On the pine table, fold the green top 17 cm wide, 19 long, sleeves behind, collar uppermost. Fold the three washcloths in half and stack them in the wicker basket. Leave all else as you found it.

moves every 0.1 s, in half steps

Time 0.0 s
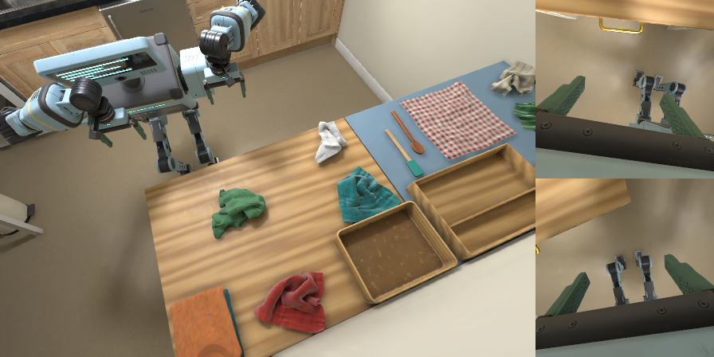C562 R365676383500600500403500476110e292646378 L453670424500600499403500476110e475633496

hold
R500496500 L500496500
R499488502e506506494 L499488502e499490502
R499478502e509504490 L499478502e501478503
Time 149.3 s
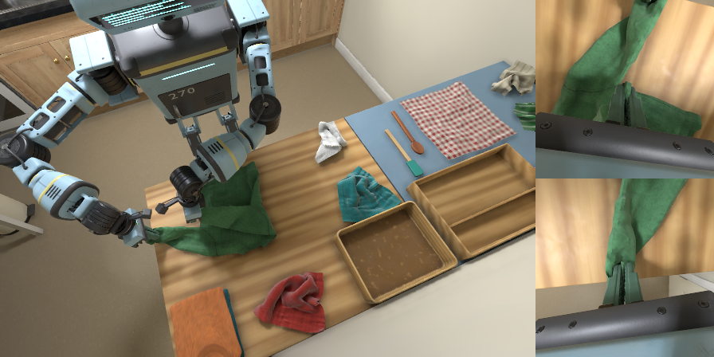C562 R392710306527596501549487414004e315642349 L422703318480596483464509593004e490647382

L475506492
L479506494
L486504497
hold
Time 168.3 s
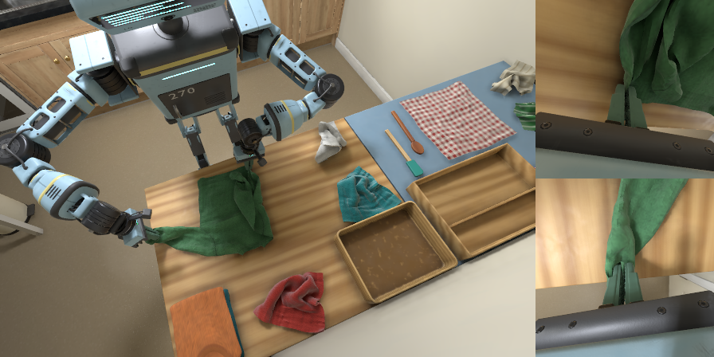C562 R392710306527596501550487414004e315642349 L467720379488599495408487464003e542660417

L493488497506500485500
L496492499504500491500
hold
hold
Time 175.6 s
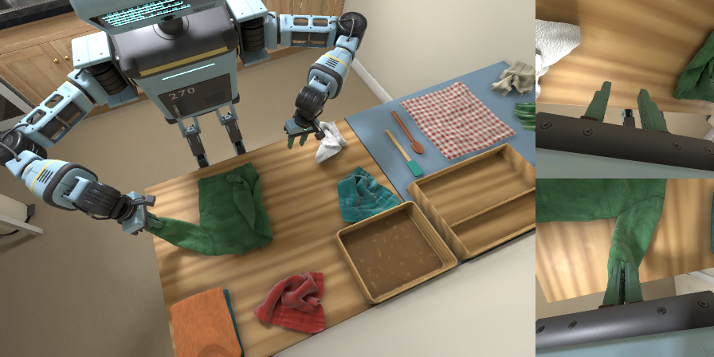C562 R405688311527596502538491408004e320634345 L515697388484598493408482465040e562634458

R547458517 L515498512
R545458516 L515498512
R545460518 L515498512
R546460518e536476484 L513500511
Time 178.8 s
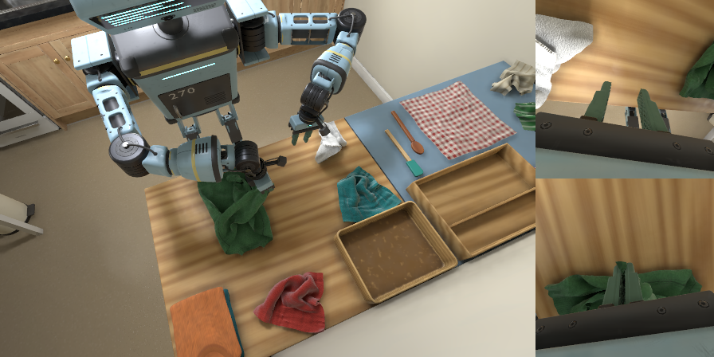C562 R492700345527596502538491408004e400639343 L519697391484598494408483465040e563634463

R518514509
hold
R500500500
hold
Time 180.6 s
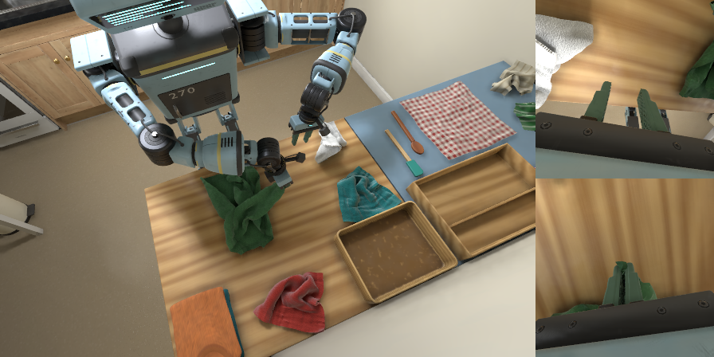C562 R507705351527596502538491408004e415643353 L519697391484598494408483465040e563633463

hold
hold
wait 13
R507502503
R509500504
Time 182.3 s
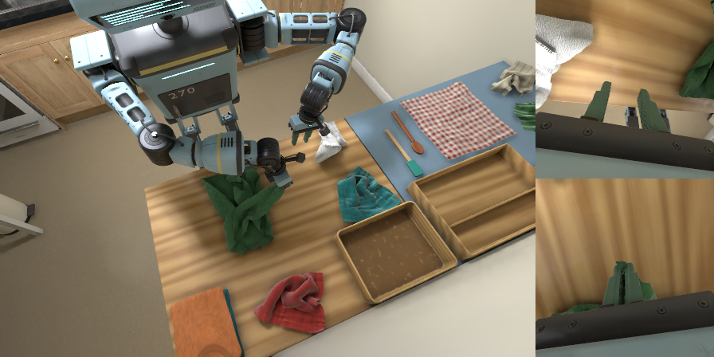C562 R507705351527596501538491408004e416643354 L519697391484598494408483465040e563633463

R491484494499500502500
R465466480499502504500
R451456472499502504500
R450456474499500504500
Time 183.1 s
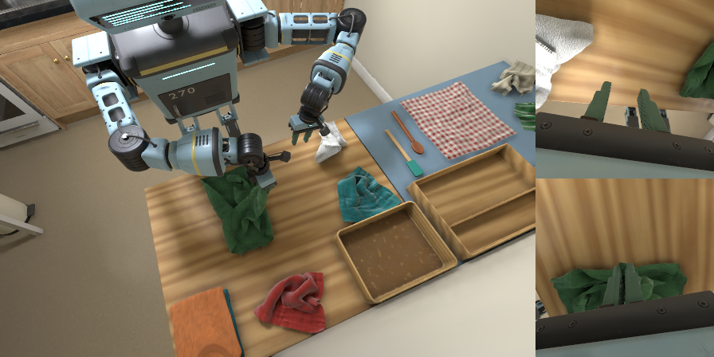C562 R491691343522598500539491408004e402633343 L519697391484598494408482465040e563633463

R442482477500494504500
R442484479502494505500
R444486480502496505500
R445488482500494504500
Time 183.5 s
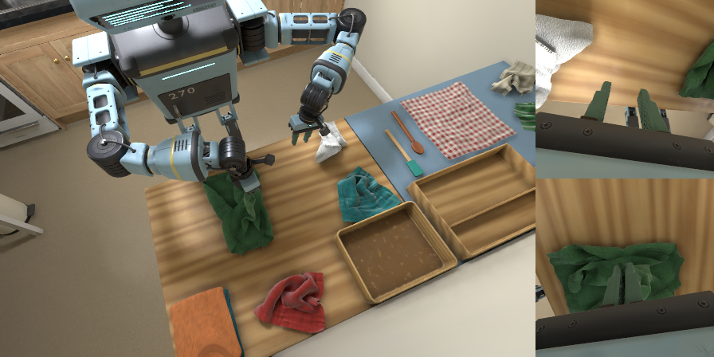C562 R480687339519598501542493410004e391631338 L519697391484598493408482465040e563633463

R445500493500494504500e455492484
R447514505502492505500e458498487
R448520512502492505500
R448520512502492505500
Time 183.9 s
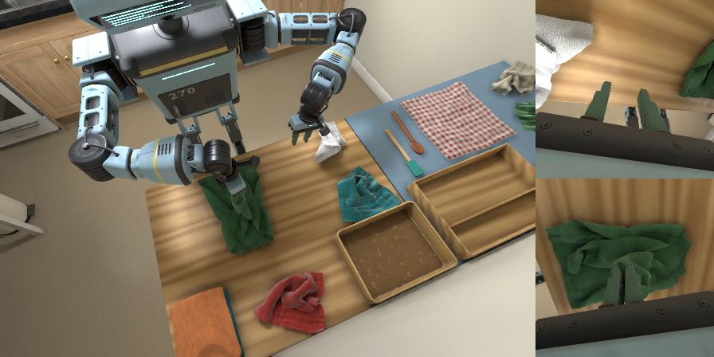C562 R469688338516599502547494412004e381631335 L519696391484598493408482465040e563633463

R448524512502492505500
R449524514502492505500
R452528518504492506500
R456532523504490506500
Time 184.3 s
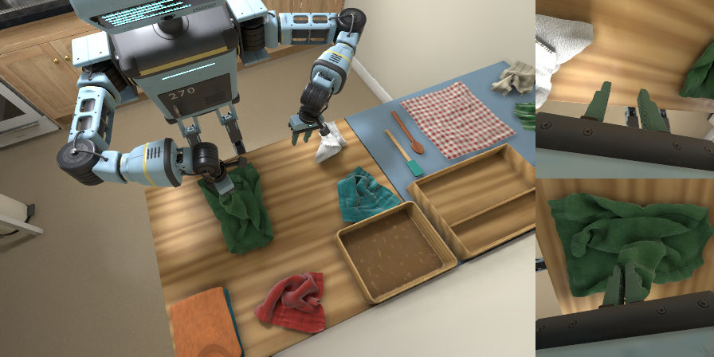C562 R457694341512599505553498415004e373634334 L519697391484598493408482465040e563633463

R457536526502490505500
R459536527502492505500e475510499
R459536527502492505500
R460534525502492505500
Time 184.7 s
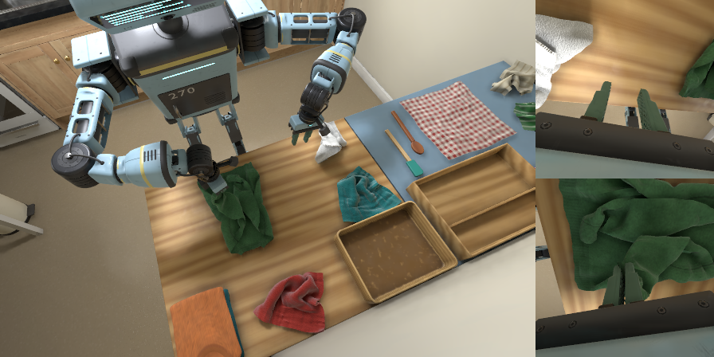C562 R448702347508599507558501419004e367636334 L519696391484598493408482465040e563633463

R466536527502494505500
R472536532503494503500
R477534532504494501500
R477534532
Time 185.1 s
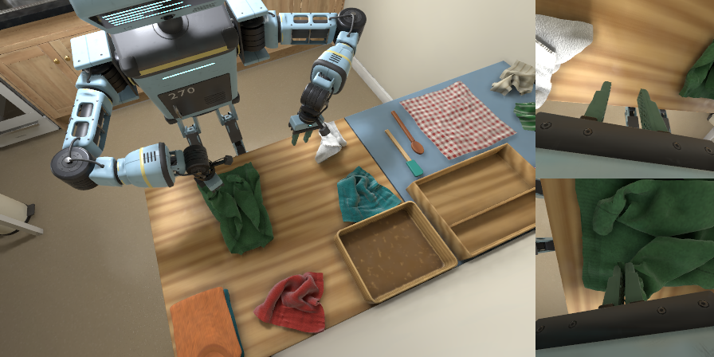C562 R441709353505599510562504422004e363641334 L519697391484598494408482465040e563633463

R477536532502496501500
R477534530502494501500
R484520519502496501500
R495506507
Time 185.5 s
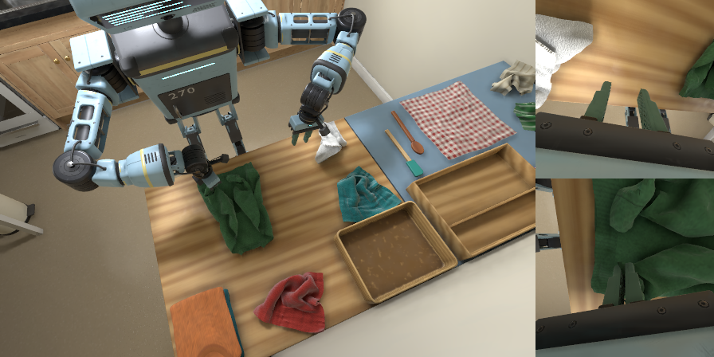C562 R437716359504599511564506424004e361645334 L519697391484598494408483465040e563633463

hold
hold
R500500500
L498500495500500500496
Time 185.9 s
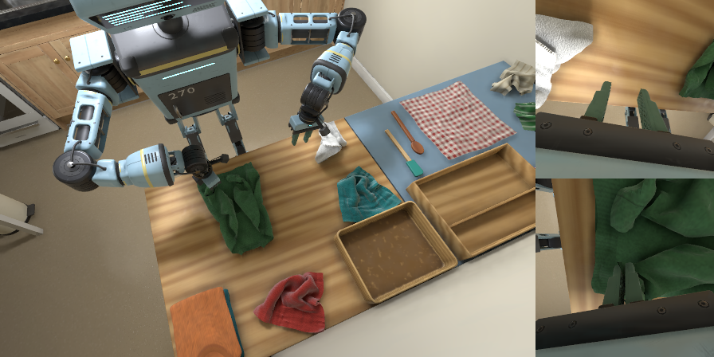C562 R437716359504599511564506423004e361645334 L519697391484598493408483465040e563633463

L487504467501500498500
L476510437502500494493e495496416
L471512422503500493500
L469510421503500493497
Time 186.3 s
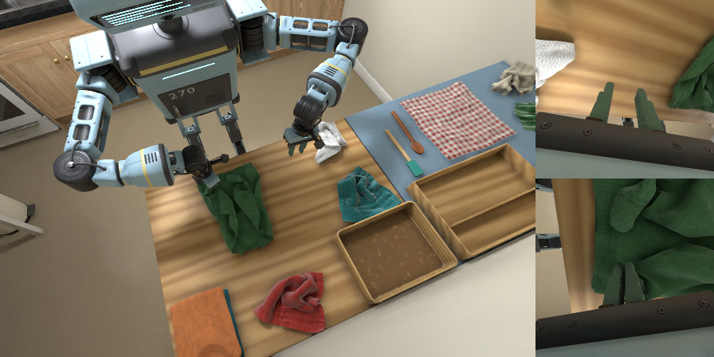C562 R437716359504599511564506423004e361645334 L515698380487599495408486464032e561633449

L470510424502500494500
L470510424502500494496
L471510422502500494500
L469510421500500494496
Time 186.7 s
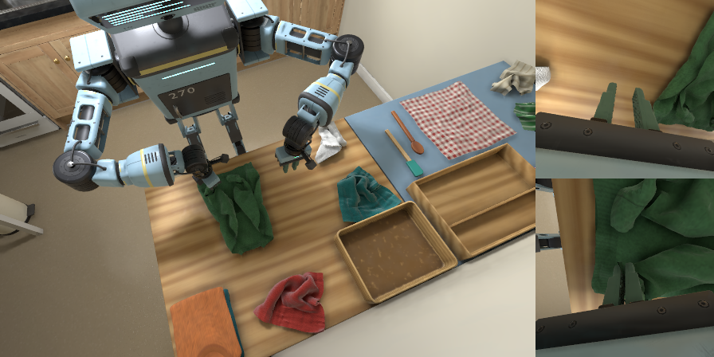C562 R437716359504599511564506423004e361645334 L508701361492600498407491464021e555634429

L469510421500500494500e457498418
Re501494498 L470510424500500494497
L470510424500500494500
L470510424502500494496
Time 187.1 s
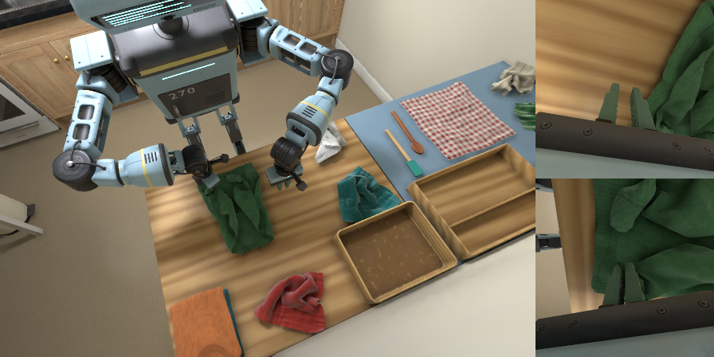C562 R437716359504599511564506423004e361644334 L501703345496600499407496464014e545635412

L471510422503500493500
L469512425
L459522445500500496500
L452534468
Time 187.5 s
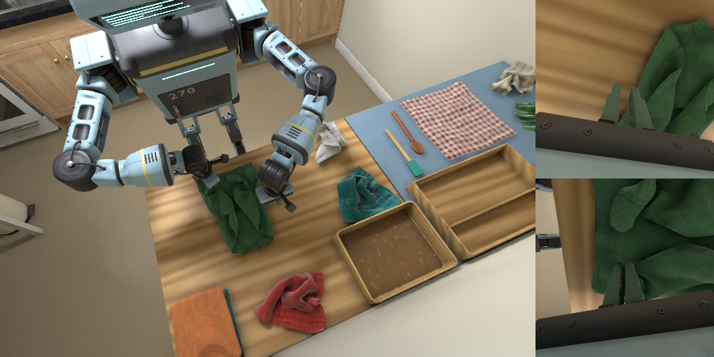C562 R437716359504599511564506423004e361644334 L493706331500600500407500464014e531637398

L449542477
L452540479e457518472
L468524487
L489506496
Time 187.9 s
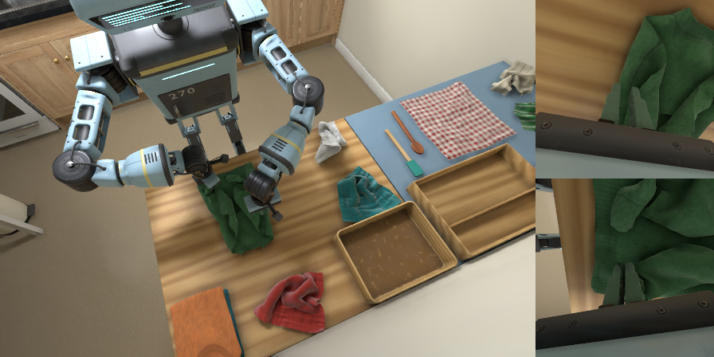C562 R437716359504599511564506423004e361644334 L485713328500600500407500464014e523641393

hold
hold
hold
hold
L500516500
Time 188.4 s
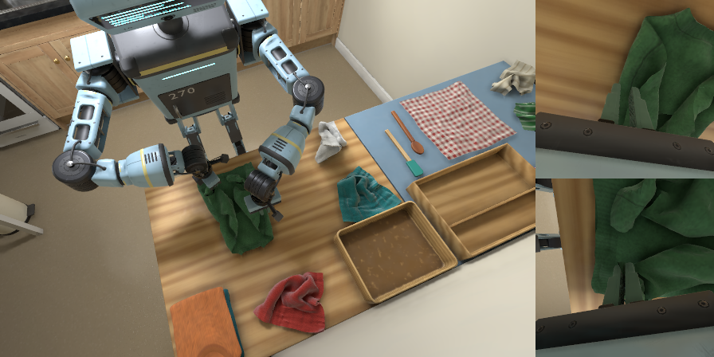C562 R437716359504599511564506423004e361644334 L485713328500600500407500464014e523641393

L498530499
L498538499
L496534499
L493522497
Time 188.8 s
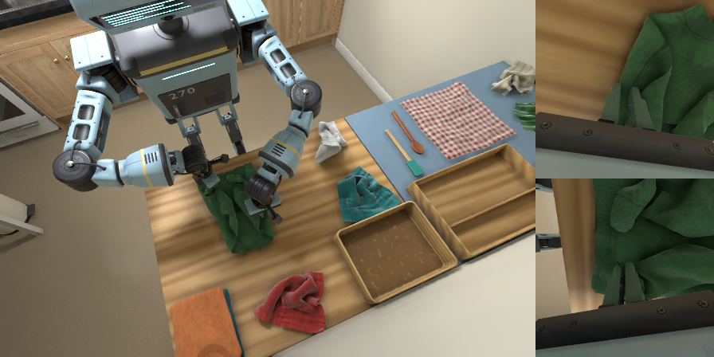C562 R437716359504599511564506423004e361644334 L484720327500600500407500464014e521646392

L489510496
L487504495
L487504495
L491506496
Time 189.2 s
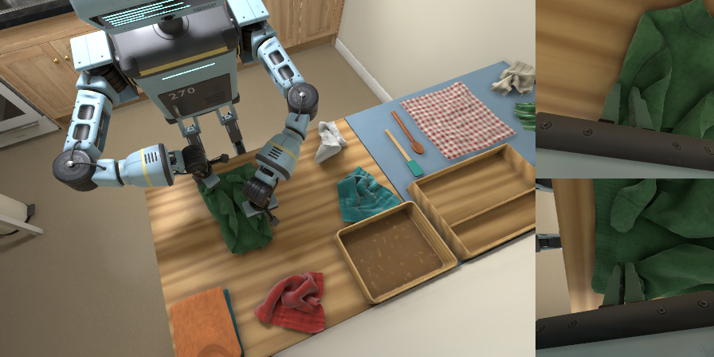C562 R437716359504599511564506423004e361644334 L482721327500600500407500464014e519647391

L496510499
L500512500
L499516502
hold
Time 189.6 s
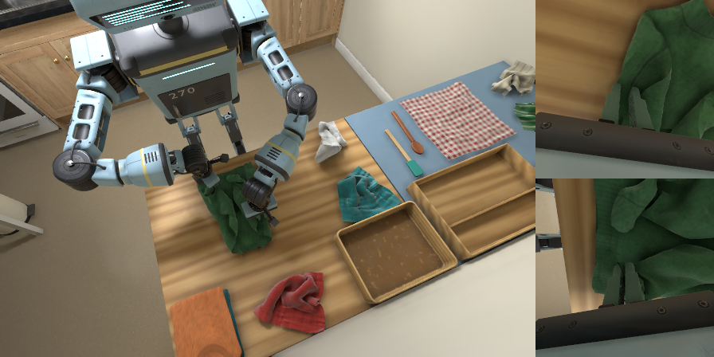C562 R437716359504599511564506423004e361644334 L481722326500600499407500464014e518647391

hold
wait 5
L500504500
L500492500
L500482500
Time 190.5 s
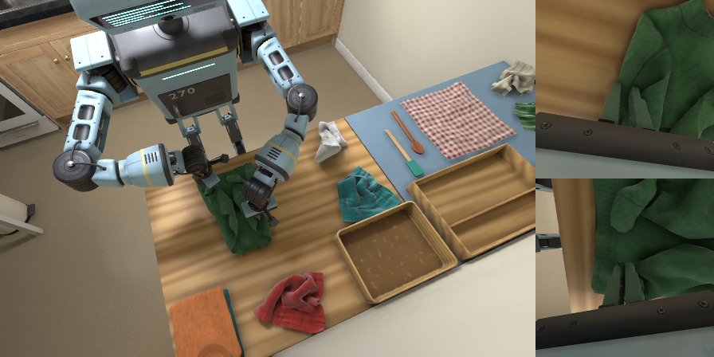C562 R437716359504599511564506423004e361644334 L481721326500600500407500464014e519647391

L502472501
L513462505e517472505
L524460510
L519472507
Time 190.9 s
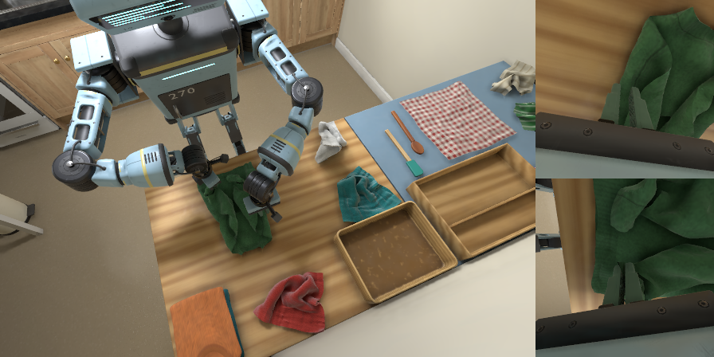C562 R437716359504599511564506423004e361644334 L484714327500600499407500464014e522642392

L507492503
L500500500
hold
hold
hold
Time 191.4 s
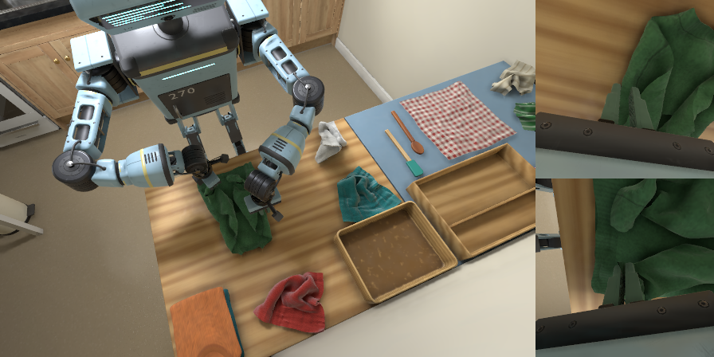C562 R437716359504599511564506423004e361644334 L485713328500600500407500464014e523642393

R506506507500496500500
R512514513501492498500
R513516516501490498500
R512514513498492499512
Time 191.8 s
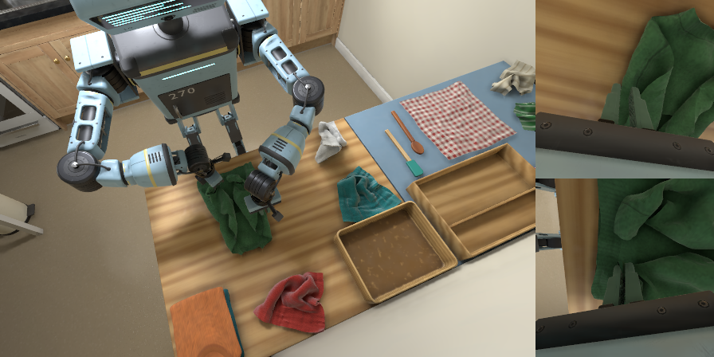C562 R439718361505599512568505427004e363646334 L485713328500600500407500464014e523642393

R507510509
R503504503500498500500
R500500500
R500500500500500500516
